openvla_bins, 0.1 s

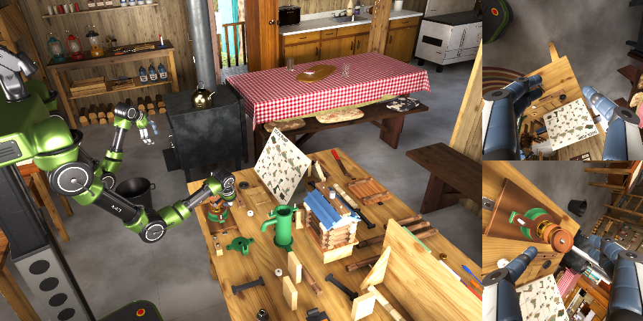R -110 173 1593, -39 24 89, -71 -69 -13, 78, tips 0 -48 146, 12 46 147, -12 47 147. L -463 -124 1773, 31 71 64, 17 -70 69, 62, tips 0 40 145, 12 -39 146, -12 -39 147. Base. Camera 1190, -7 -84 -54

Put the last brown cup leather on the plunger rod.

127 131 129 126 130 163 158 128 128 128 128 128 128 128 128 128 128 128 128 128 128 128 127 128 128 128 128 128 128 128 128 128 128 128 128
